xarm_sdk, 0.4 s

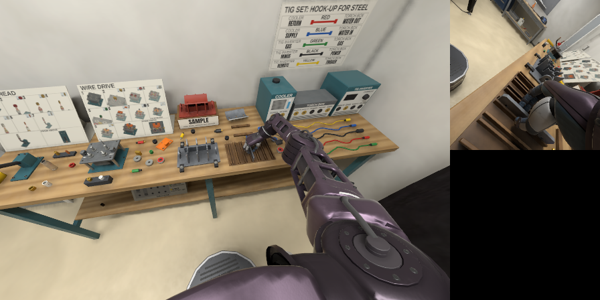R 551 -319 34, 7 -1 -100, 17 99 0, 16, tips 12 25 104, 20 54 106, 6 53 105, -9 34 55, -18 33 49. Base. Head -19 50. Camera 124 -28 638, 61 -21 -77, -33 -94 0
arm.set_servo_cartesian([550.8, -318.8, 33.7, -179.8, 4.0, 170.4])
arm.set_gripper_position(170)
arm.move_thumb(12.4, 25.0, 104.3)
arm.move_index(19.7, 54.0, 105.5)
arm.move_middle(5.7, 53.4, 104.9)
arm.move_ring(-8.6, 33.9, 55.4)
arm.move_little(-18.2, 33.4, 49.2)
base.move(0.0, 0.0, 0.0)
head.move(-19.1, 50.1)

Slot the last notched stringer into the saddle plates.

arm.set_servo_cartesian([550.3, -319.2, 33.6, -179.8, 4.0, 170.4])
arm.set_gripper_position(41)
arm.move_thumb(12.5, 30.7, 104.3)
arm.move_index(19.8, 45.3, 104.7)
arm.move_middle(5.7, 46.5, 105.0)
arm.move_ring(-8.6, 33.9, 55.2)
arm.move_little(-18.2, 32.4, 50.2)
